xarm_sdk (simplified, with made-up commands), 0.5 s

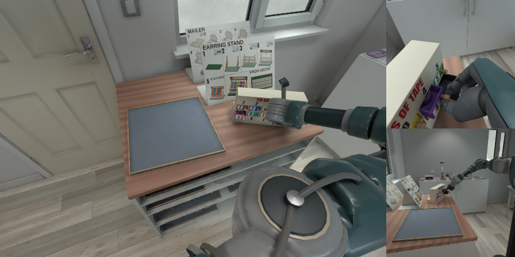R 138 -717 920, 34 -55 -76, -85 -53 0, 0, tips 16 35 124, 16 55 126, 7 45 63, -10 42 56, -22 42 51. Base. Head -50 48. Camera 101 -68 1421, 43 -51 -74, -77 -64 0
arm.set_servo_cartesian([137.5, -717.3, 920.2, -179.8, -40.1, -58.2])
arm.set_gripper_position(0)
arm.move_thumb(16.2, 35.4, 124.0)
arm.move_index(16.1, 55.2, 125.8)
arm.move_middle(6.5, 44.7, 62.8)
arm.move_ring(-10.4, 42.3, 55.9)
arm.move_little(-21.9, 41.9, 51.0)
base.move(0.0, 0.0, 0.0)
head.move(-50.0, 47.7)

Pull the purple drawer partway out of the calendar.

arm.set_servo_cartesian([134.6, -712.6, 920.3, -179.7, -40.0, -58.2])
arm.move_thumb(18.3, 61.8, 112.3)
arm.move_index(21.9, 27.5, 110.8)
arm.move_middle(6.5, 44.6, 62.7)
arm.move_ring(-10.2, 42.2, 56.0)
arm.move_little(-21.2, 41.1, 51.2)
base.move(0.0, -0.2, 0.0)
